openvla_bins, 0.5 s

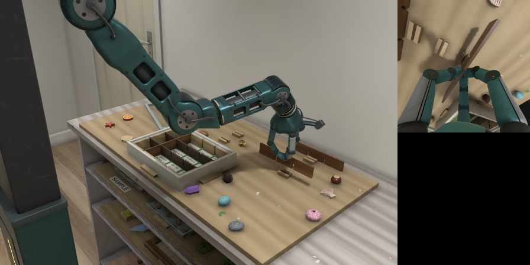R 262 72 1209, 2 89 45, -76 30 -57, 2, tips 0 -13 150, 6 4 148, -6 4 148. Base. Camera 694, -1 -90 -45

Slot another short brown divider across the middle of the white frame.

77 102 132 140 72 98 0 128 128 128 128 128 128 128 128 128 128 128 128
